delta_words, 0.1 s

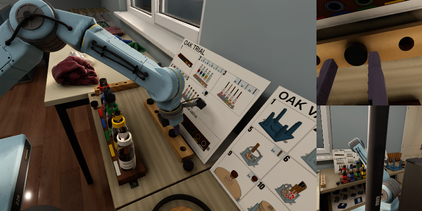R 66 412 417, 23 97 10, 42 -1 -91, 42. Base. Camera 477, 1 60 80, 100 -1 0

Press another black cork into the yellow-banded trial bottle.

R left 1 down 11 away 2 tipaway 0 B500500500
